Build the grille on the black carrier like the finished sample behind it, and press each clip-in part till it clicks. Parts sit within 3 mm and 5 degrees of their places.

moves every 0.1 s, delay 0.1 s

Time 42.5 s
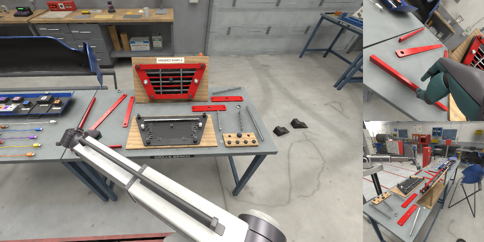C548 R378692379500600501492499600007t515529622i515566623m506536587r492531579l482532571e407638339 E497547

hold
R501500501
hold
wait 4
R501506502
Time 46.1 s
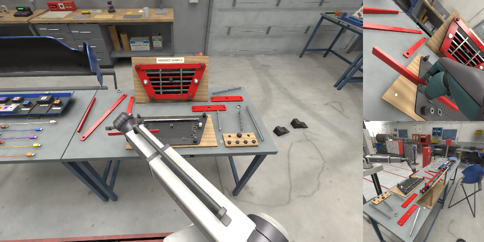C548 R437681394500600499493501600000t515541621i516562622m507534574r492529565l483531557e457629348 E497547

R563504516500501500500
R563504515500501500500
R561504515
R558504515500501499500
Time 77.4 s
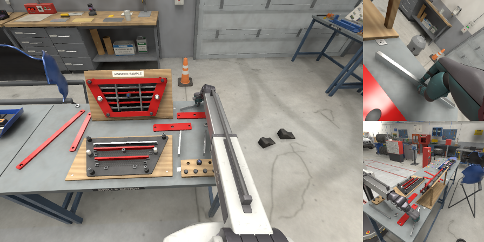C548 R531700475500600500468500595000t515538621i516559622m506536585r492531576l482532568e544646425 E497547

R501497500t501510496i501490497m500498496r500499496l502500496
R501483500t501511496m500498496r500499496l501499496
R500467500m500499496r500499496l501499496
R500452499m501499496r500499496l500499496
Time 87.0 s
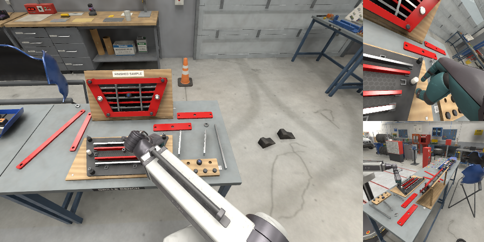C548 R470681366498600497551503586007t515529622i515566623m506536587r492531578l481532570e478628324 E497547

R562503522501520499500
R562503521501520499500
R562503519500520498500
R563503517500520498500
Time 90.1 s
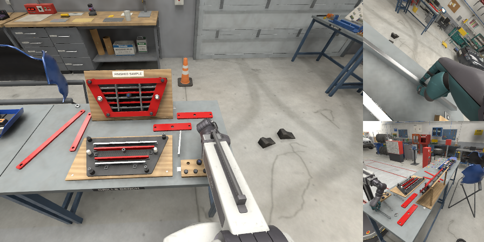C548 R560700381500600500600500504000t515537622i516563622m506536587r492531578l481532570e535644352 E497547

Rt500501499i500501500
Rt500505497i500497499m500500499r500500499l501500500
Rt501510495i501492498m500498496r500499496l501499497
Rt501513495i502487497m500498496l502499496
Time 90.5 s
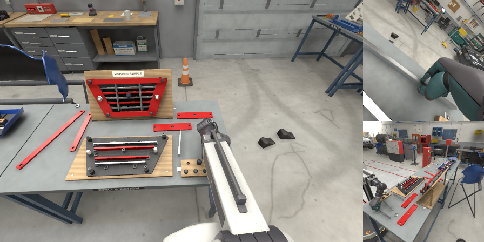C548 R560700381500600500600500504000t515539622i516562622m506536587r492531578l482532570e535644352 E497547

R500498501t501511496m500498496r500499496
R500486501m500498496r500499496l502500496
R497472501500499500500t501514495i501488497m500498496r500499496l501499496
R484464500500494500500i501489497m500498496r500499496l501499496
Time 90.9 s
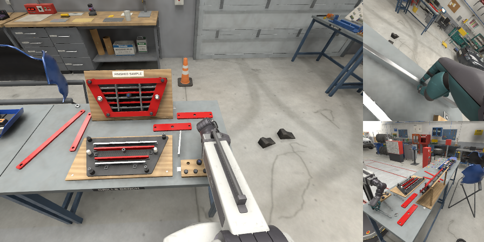C548 R559697382500600500600500504000t515539622i517559622m506535583r492530574l483531566e535642352 E497547

R468463501500489500500m501499496r500499496l501499496
R452475503500484500500t502515494m501499496r500499496l501500497
R443488505500481501500m500499496r500499496l501500497
R439495503500480501500m500499496r500499496
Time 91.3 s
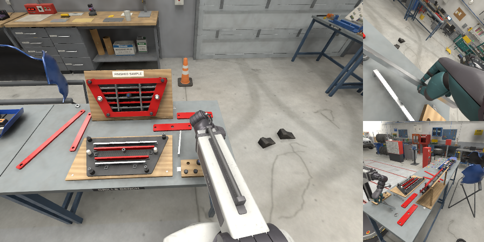C548 R546683382500600500598500520000t515539622i516559622m507534579r492529569l484530560e525631349 E497547

R439497500500480501500m500499496r500500496
R438497498500480501500m500499496l500501499
R438496496500480501500m500499496
R439496493501479501500m500499496r500500497
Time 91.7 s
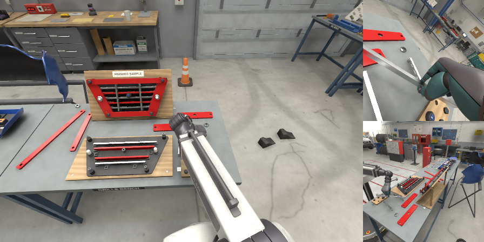C548 R520681382500600500588500547000t515539622i516559622m507533575r492528566l484530557e507629342 E497547

R439497491500479502500
R440497490500479502500m500500497r499501498
R439496489500478501500
R439496489500478501500
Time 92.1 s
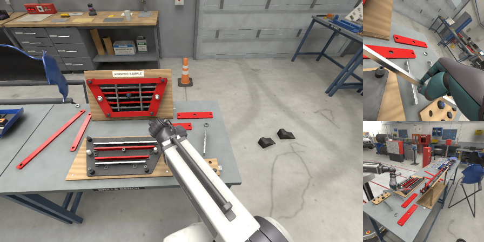C548 R493679378499600501569500572000t515539622i516559622m507532571r492528564l483531557e491627334 E497547

R440496490500478502500
R440496490500477502500
R440496491499478501500
R439496493499478501500
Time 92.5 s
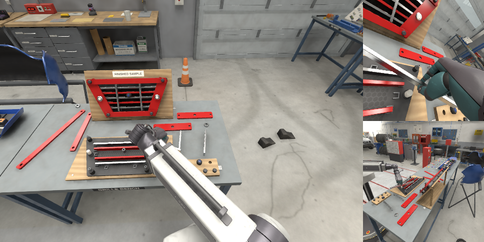C548 R467677373498600501542500591000t515539622i516559622m507532570r492529564l483531557e477626328 E497547

R438496494500478502500
R441499495500479502500
R444505495500481501500
R457517497499485501500
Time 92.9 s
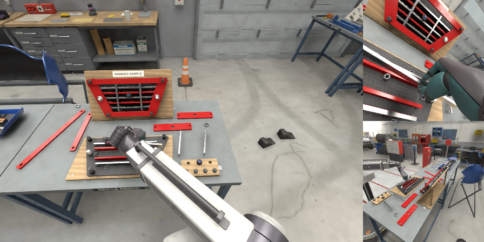C548 R440676369498600500511500599000t515539622i516559622m507532570r492529564l483531557e461625326 E497547

R473527498499490501500
R487527499500495502500
R496522500
R500512501500499501500
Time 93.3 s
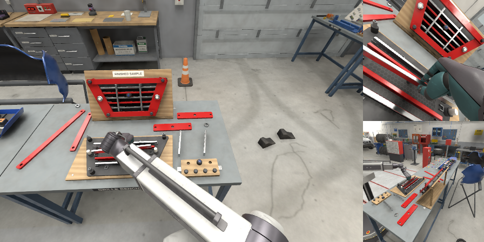C548 R427685368498600499496501600000t515539622i516559622m507532570r492529564l483531557e453632326 E497547

hold
hold
hold
hold
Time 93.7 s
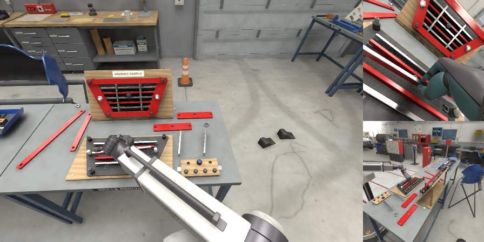C548 R426688368497600499495501600000t515539622i516559622m507532570r492529564l483531557e453635326 E497547

hold
R501502501499501501500
R501505501498503501500
R501507502498503501500
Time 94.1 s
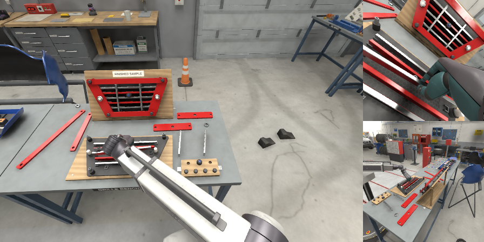C548 R426689368496600499496501600000t515539622i516559622m507532570r492529564l483531557e453635326 E497547

R501507502499502501500
R501504501499501501500
hold
Rt504515494i502490497r500500498
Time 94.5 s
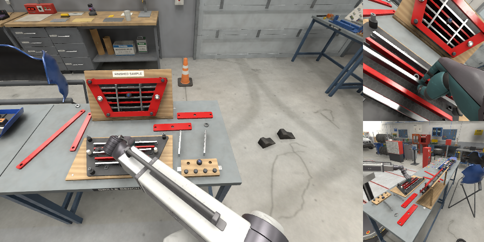C548 R426691368495600497499503600000t515539622i516559622m507532570r492529564l483531557e453637327 E497547

hold
hold
hold
Rt502513495i501487497
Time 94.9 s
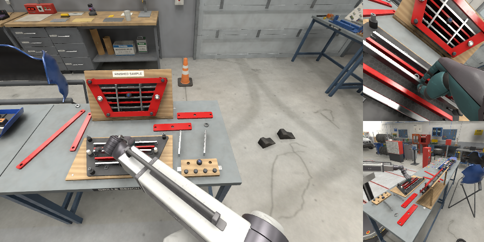C548 R426691368495600496499504600000t516540622i517560622m507532570r492529564l483531557e453637327 E497547

hold
hold
hold
R501500500501499500500
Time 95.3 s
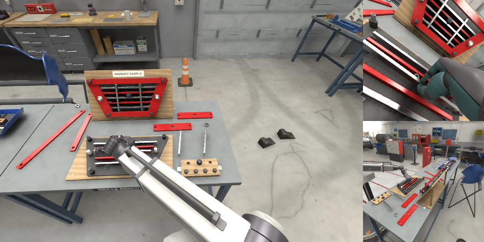C548 R426691368495600496499504600000t516540622i516559622m507532570r492529564l483531557e453637327 E497547

R501501500502498499500
R501503500501498499500
R501504500
R501505501
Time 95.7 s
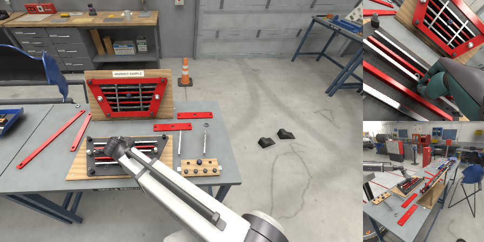C548 R426692368496600498497502600000t516540622i516559622m507532570r492529564l483531557e453638326 E497547

R501507501
R501507501
hold
hold
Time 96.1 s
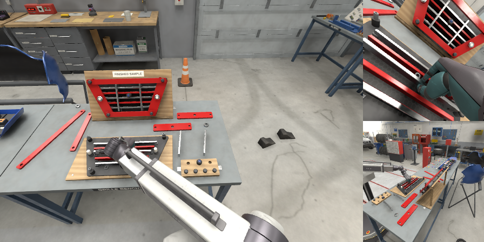C548 R426693368496600498496502600000t516540622i516559622m507532570r492529564l483531557e453639327 E497547

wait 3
Rt501514494i502489497
hold
hold
R501501501
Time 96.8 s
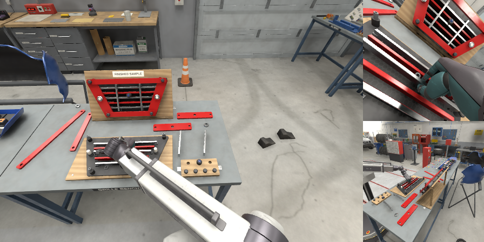C548 R426693368496600498497502600000t516540622i516559622m507532570r492529564l483531557e453639327 E497547

R501499501
R501499501500499500500
R501499501500497500500
R501501502
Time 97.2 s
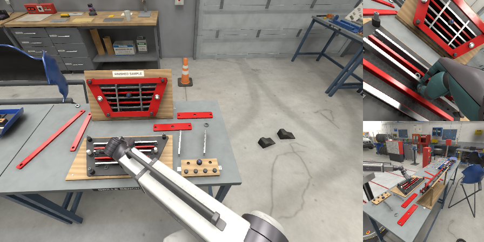C548 R426693368496600498495502600000t516540622i517559622m507532570r492529564l483531557e454638326 E497547

R501502502
R501504501
R501506500
R501505501
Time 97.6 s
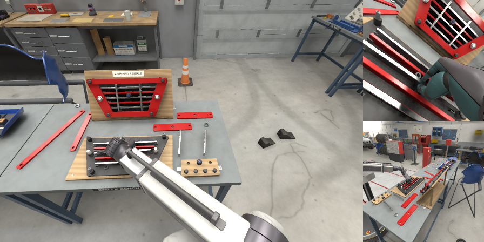C548 R426694368496600498494502600000t516540622i517559622m507532570r492529564l483531557e454639327 E497547

R501502501
hold
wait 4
R501502501t502524488i504477492m500500502r500501500l501500502
R501505501t505537476i507464481m500501503
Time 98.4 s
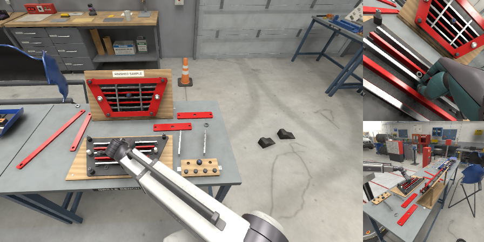C548 R427695368496600498494502600000t516540622i517559622m507532570r492529564l483531557e454640327 E497547

R501507501t506541471i509459476m500500501r500500499
R501509501t506543470i509458474
R500511501m500500499l501500500
R500512502t507542471m500500499
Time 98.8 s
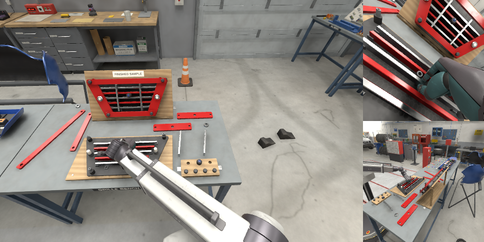C547 R426696368496600498494501600000t516541621i516559622m507532571r492529565l483531557e454642327 E497547

R501512502
hold
R500512502
hold
R500511502
R499506503
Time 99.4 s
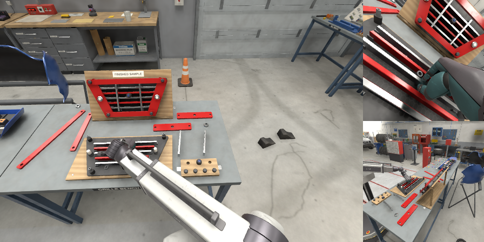C547 R426696369496600499494501600000t516541621i516558622m507532571r492529565l483531557e453642328 E497547

R499501504
R499499504
R499497503
hold
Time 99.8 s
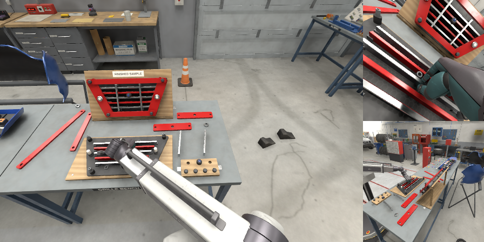C547 R426695368496600498494502600000t516540622i516557621m507532571r492529565l483531557e453641328 E497547

hold
R500499502t505535479i506468483
R500500501t501513495i502488496r500500499l500501500
Rt500499500i500501500r500500501l501500500
Rr500500501l500499500
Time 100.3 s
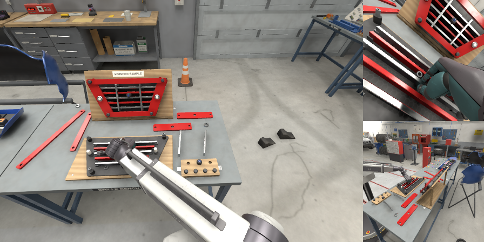C548 R426695368496600498494502600000t516539622i516559622m507532571r493529565l483531557e454641327 E497547

Rt500499500r500500499l500499500
R501500501i499500500r500500499
Rt501498499i500502500
Rt501493499i499507501m500500504r500500503l500501504
Rt500490499i499509501m500500507r499501507l500500505
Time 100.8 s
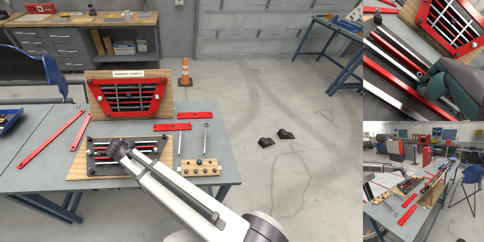C548 R426695368496600498494502600000t515536622i516560622m507532571r493529565l483530557e454641327 E497547

R502494501t499490500i499506501m500502510r499501505l500501510
R503481502t499489501m500502506r499500503l499501506
R511473509t499487501i499506500m500501504r499502506l500501504
R526473522t500491501i500509500m500501503r499502506l500501502
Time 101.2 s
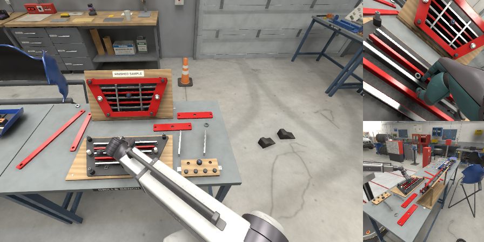C548 R427692368496600498494502600008t515528621i515568623m507534580r492530572l482531565e454638327 E497547

R539480532t500493500i500510500m500501503r500501503l500501502
R546488537t500493500i500511500m500501503r500500502l500501505
R548494539t500491500i500510500m499501503r500500501
R548496539t500490500i500511499m499501503
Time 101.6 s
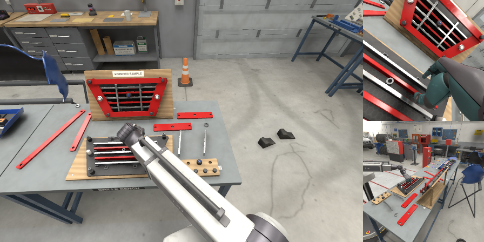C548 R442683381496600498494502600025t515517622i515579623m507535584r491531577l482532568e467630337 E497547

R549496540t500491500i500509499
R548497539t500494500i500505499
R548499539i500501500
R548501539501501499500
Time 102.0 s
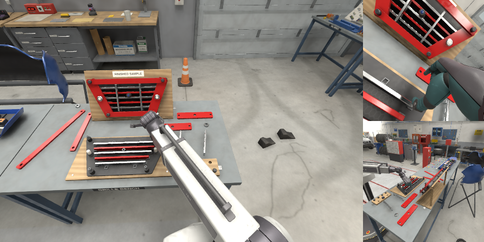C548 R462681398495600498494502600042t515506622i515590622m506536586r491531579l482532570e484629351 E497547

R548503539
R548505539
R549506539501500498500
R548507539
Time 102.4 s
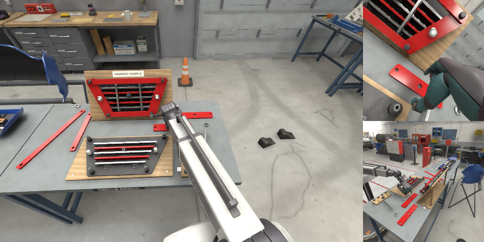C548 R483682415496600498494502600043t515505622i515590622m506536586r491531579l482532570e501630366 E497547

R548509539
R547510538501501499500
R546511537501501498500
R545511537
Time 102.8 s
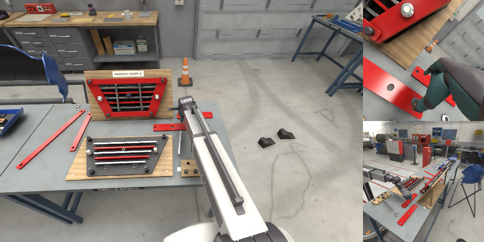C548 R504686432497600499494501600043t515505622i515590622m506536586r491531579l482532570e517633381 E497547

R543511535501500499500
R537510529501500498500
R527512521
R515515512
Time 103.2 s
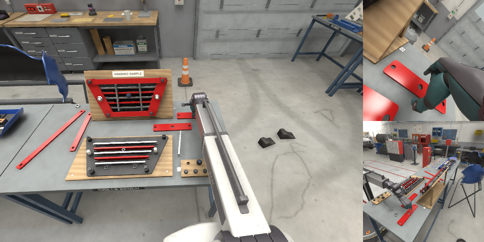C548 R522691447500600499494501600043t515505622i515590622m506536586r491531579l482532570e531638395 E497547

R507514505
R502508502
hold
hold
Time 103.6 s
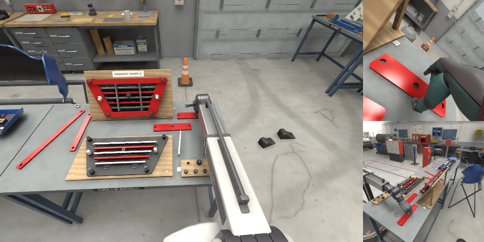C548 R526696450500600500495500600043t515505622i515590622m506536586r491531579l482532570e534642398 E497547

hold
hold
hold
R500499500
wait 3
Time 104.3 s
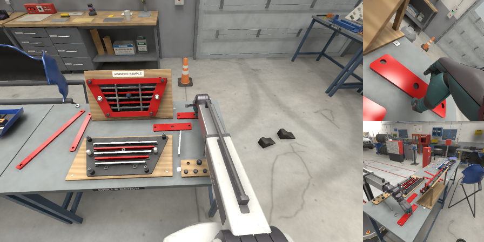C548 R526696450500600500495500600043t515505622i515590622m506536586r491531579l482532570e534642398 E497547

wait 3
R500507500
R499513500t500501500i500498500
R499514500t500504500i500495501
R500512500500501501500i500497500
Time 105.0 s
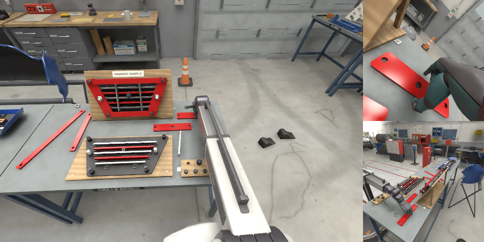C548 R526699450500600500495500600041t515506622i515589622m506536586r491531579l482532570e534644398 E497547

R500507500i500496500
R500501500500500500500i500495500
Rt500502500
Rt500502500i499494500
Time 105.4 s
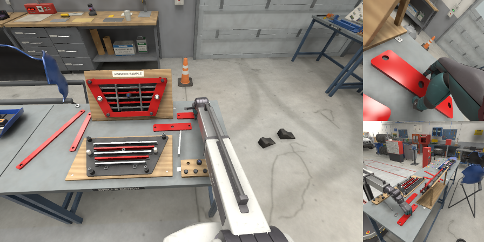C548 R526702450500600500495500600036t515509622i515583623m506536586r491531579l482532570e533647398 E497547

Rt501503500i500492500
Rt501504500i500492500
Rt500502500i500496500
Rt501507500i501492500m500500498r500499497l501500499
Rt501512499i501487500m501498496r500499496l501499496
Rm501498496r500499496l502499496
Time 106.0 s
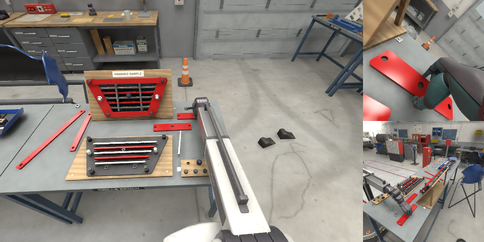C548 R526701450500600500495500600033t515510622i515579623m506536586r491531578l482532570e533647398 E497547

R501499501t501514498i501485499m500498496r500499496l502499496
R501486501m500498496r500499496l501500496
R500470499t500513498m500499496r500499496l501499496
R495456493500497500500m500499496r500499496l501499496
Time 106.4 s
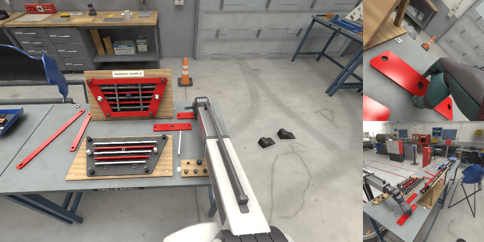C548 R526699450500600500495500600030t515511622i515579623m507533581r491530574l483531564e533645398 E497547

R489450485500493500500m500499496r500499496l501500496
R478463470500487500500m500499496r500499496
R468481457500482500500m500499496r500499496
R464494451499479500500m500500496r500500496l500500498
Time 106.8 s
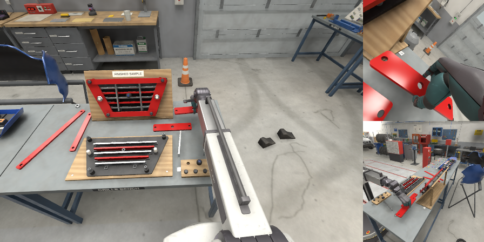C548 R520681443500600500484500599029t515511622i515579623m507532575r492529569l484530559e531629391 E497547

R462499450499478501500
R462500450499478501500m500501498r500500496
R462501449499477500500
R462501449499478500500
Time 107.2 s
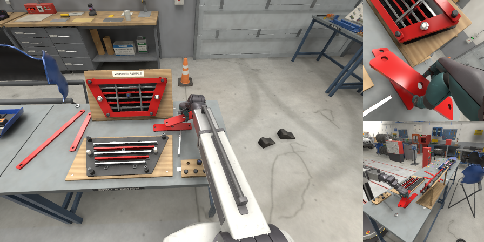C548 R503679421500600500454500589029t515511622i515579623m507532571r492528566l484530557e524627373 E497547

R462501449499478501500
R462501449498477501500
R462500450498477501500
R462500451499478501500
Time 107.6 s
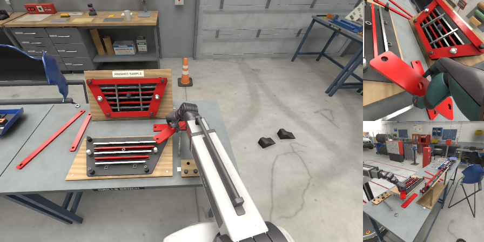C548 R487679398501600500427500568030t515511622i515579623m507533571r492528565l484530556e516627358 E497547

R464501452499479500500
R468502457499481500500
R474503465499484501500
R483509478499490501500
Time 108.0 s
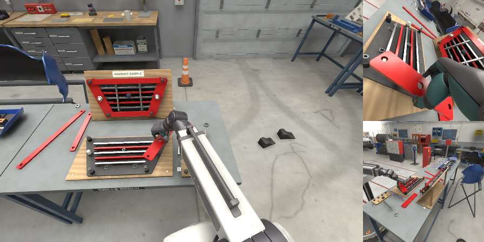C548 R471679377501600501409501542030t515511622i515579623m507533571r492528565l484530556e507627346 E497547

R492515490499495500500
R498511497
hold
R501500501499500501500
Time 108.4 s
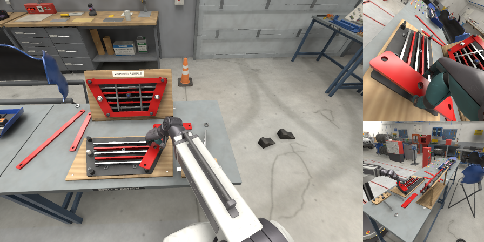C548 R466683370501600500406501533030t515511622i515579623m507533571r492528565l484530556e504631343 E497547

hold
hold
R501500500
hold
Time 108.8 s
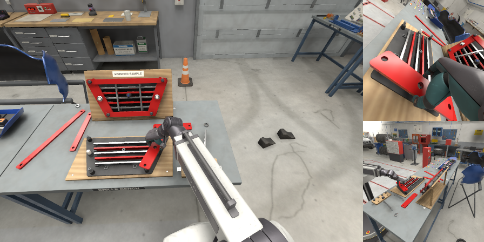C548 R466683370500600499406500533030t515511622i515579623m507533571r492528565l484530556e504631343 E497547

hold
R502500501
hold
hold
hold
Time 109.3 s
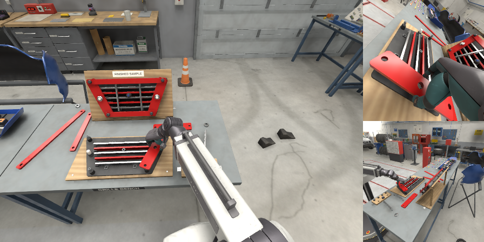C548 R466684370500600499406500533030t515511622i515579623m507533571r492528565l484530556e504631343 E497547

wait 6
R501499502
hold
hold
hold
